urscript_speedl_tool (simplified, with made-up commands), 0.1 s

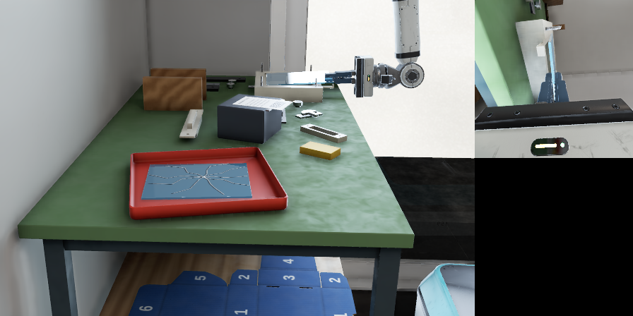R 260 352 1622, -100 6 4, -6 -100 1, 3. Base. Camera 402, 0 34 94, 100 0 0

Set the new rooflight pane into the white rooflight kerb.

speedl(in_tool([-0.005, 0.000, 0.001, 0.00, 0.00, 0.00]), a=5)
rq_move(255)
set_base([0.000, 0.000, 0.00])
